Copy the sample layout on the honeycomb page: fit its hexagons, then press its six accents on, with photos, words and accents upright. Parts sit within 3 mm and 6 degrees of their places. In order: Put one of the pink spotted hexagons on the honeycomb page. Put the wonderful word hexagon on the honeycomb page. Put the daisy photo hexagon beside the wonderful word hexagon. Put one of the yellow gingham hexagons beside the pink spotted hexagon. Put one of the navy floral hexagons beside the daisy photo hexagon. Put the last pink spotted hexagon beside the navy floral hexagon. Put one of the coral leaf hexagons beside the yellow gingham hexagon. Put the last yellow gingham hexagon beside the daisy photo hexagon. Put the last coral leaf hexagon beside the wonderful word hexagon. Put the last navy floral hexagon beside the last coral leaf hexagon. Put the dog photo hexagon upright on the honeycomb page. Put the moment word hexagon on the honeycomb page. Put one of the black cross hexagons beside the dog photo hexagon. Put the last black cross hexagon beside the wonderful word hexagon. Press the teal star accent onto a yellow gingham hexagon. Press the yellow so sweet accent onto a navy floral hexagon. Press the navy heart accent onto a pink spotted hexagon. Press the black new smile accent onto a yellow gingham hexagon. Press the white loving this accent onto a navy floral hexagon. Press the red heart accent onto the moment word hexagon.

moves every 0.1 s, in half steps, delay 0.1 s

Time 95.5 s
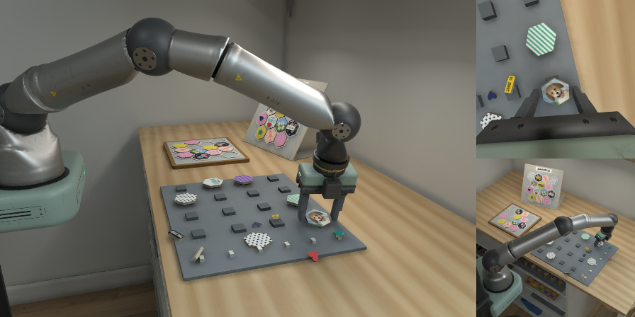C518 R545598439494597524599504512062e465508429

hold
hold
R500500500500500500491
hold
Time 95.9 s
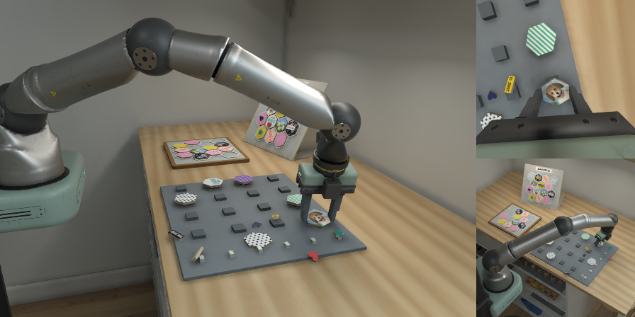C518 R545598439493597524599504512049e465508429

hold
hold
R500484500
R497466507499502502504
R484454535497512503500
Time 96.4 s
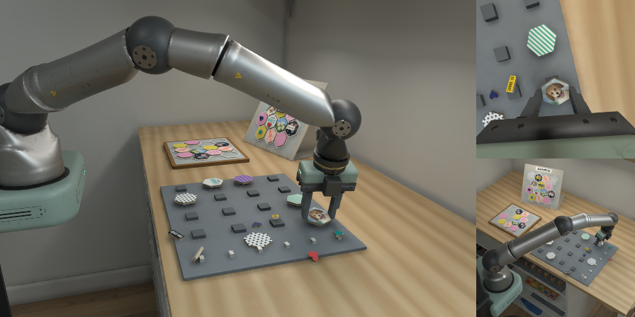C518 R545596439493597524599504512049e464507429

R469452565496524505500
R456464588494536509500
R452484599494544510500
R449496605492548510500
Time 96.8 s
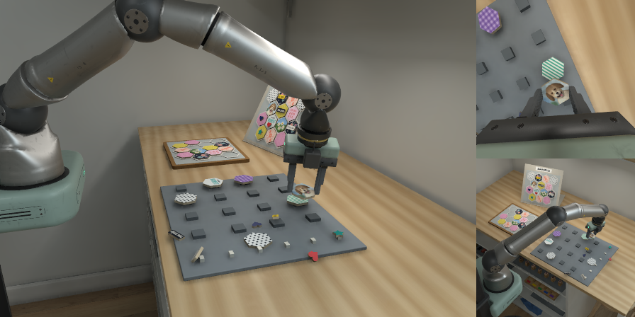C518 R537587455494597521599509489049e460493435

R449498605493546508500
R449498607493546508500
R449500607493548508500
R449500607493548508500
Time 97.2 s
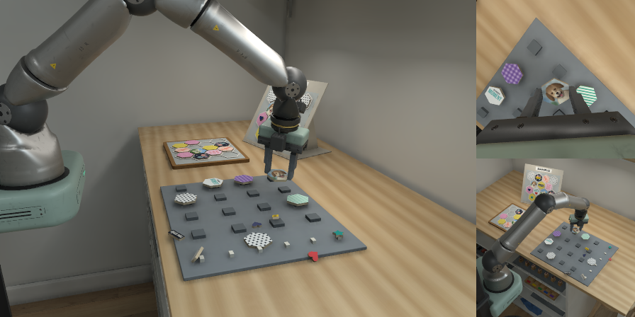C518 R526587478495598517588513454049e455481450

R449500605495548507500
R449500605493546506500
R449500607493546506500
R449500607493548506500
